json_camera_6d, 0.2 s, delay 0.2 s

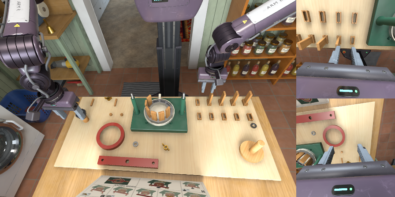R -281 65 601, 11 60 79, -99 -2 15, 65. L 278 -41 752, 10 60 79, -99 -4 16, 30. Base. Camera 728, -11 -60 -79
{"right": {"position": [-0.281, 0.065, 0.601], "rotation": [-0.110, 0.798, -0.592, -0.988, -0.023, 0.154], "gripper": 0.065}, "left": {"position": [0.278, -0.041, 0.752], "rotation": [-0.133, 0.796, -0.591, -0.986, -0.044, 0.163], "gripper": 0.030}, "base": [0.000, 0.000, 0.000]}

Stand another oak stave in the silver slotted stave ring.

{"right": {"position": [-0.281, 0.065, 0.601], "rotation": [-0.111, 0.799, -0.592, -0.988, -0.023, 0.153], "gripper": 0.065}, "left": {"position": [0.307, -0.041, 0.758], "rotation": [-0.076, 0.797, -0.599, -0.991, 0.006, 0.134], "gripper": 0.030}, "base": [0.000, 0.000, 0.000]}
